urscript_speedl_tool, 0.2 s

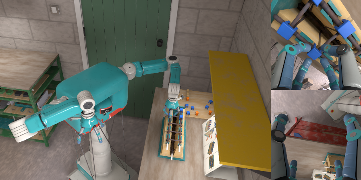R -205 919 810, 0 100 1, 68 -1 73, 126, tips 0 -73 123, 72 0 123, 0 72 123, -72 0 123. L 250 1136 1172, 1 100 -1, 98 -1 -18, 31, tips 0 22 123, 22 0 123, 0 -22 123, -22 0 124. Base. Camera 1287, 1 62 78, 100 -1 0

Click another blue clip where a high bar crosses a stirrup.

speedl(in_tool([0.000, 0.000, 0.000, 0.00, 0.00, 0.00]), a=5) # right
rq_move(0) # right
set_thumb([0.000, 0.000, 0.000]) # right
set_index([0.000, 0.000, 0.000]) # right
set_middle([0.000, 0.000, 0.000]) # right
set_ring([0.000, 0.000, 0.000]) # right
speedl(in_tool([0.000, 0.000, 0.000, 0.00, 0.00, 0.00]), a=5) # left
rq_move(211) # left
set_thumb([0.000, -0.026, 0.000]) # left
set_index([-0.026, 0.000, 0.000]) # left
set_middle([0.000, 0.025, 0.000]) # left
set_ring([0.031, 0.000, 0.000]) # left
set_base([0.000, 0.000, 0.00])
